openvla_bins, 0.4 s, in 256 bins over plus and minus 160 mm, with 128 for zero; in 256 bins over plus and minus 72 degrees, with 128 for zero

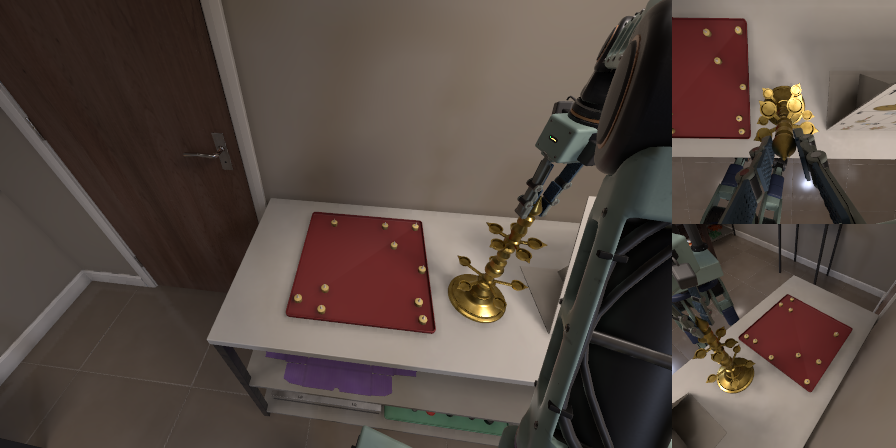R 402 -36 579, 0 71 70, 99 -11 11, 30. Camera 727, 0 -71 -70

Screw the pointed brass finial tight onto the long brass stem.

128 128 128 128 128 129 79
